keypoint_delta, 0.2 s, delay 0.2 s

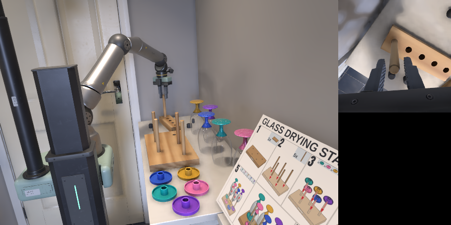R -58 322 1451, 0 100 0, 81 0 -59, 29. Base. Camera 489, -2 28 96, 100 8 0

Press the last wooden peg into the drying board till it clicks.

R500521500501500501501500501
